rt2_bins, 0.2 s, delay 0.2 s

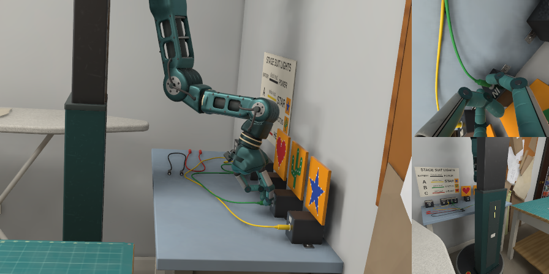R 350 -239 38, 35 -2 -94, 93 -6 35, 31, tips 0 30 106, 18 10 150, -18 11 150. Base. Camera -56 -1554 491, 18 96 -21, 98 -17 7

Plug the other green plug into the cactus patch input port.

0 128 128 128 128 128 128 209 128 129 129 128 128 128 128 128 128 128 128 128
